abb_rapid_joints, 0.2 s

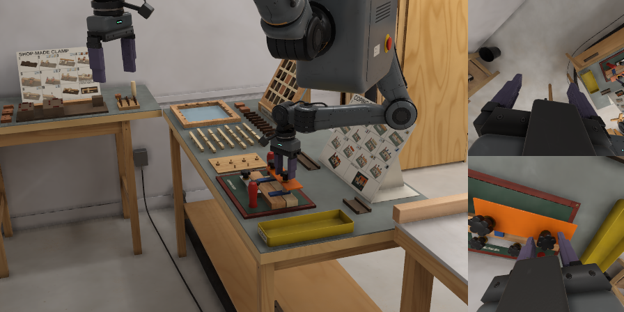R joints -26 11 -19 120 34 -92 97, 257 -215 109, 0 -1 -100, -94 33 0, 47. L joints 0 135 4 111 -74 43 119, 371 466 593, 0 0 -100, 0 -100 0, 94. Torso joints 742. Base. Camera -460 1457 883, 45 -82 -36, -88 -47 -2
T_ROB_R: MoveAbsJ [-26.4,11.4,-19.0,119.6,34.1,-91.7,97.1], vmax, fine, tool0;
T_ROB_R: g_MoveTo 46.6;
T_ROB_L: MoveAbsJ [0.2,135.0,4.1,111.0,-74.0,42.8,118.9], vmax, fine, tool0;
T_ROB_L: g_MoveTo 94.0;
Set_torso [741.6];
Set_base [0.0,0.0,0.0];

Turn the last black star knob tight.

T_ROB_R: MoveAbsJ [-27.8,8.9,-15.1,120.2,23.9,-91.6,77.2], vmax, fine, tool0;
Set_base [0.1,0.0,0.0];
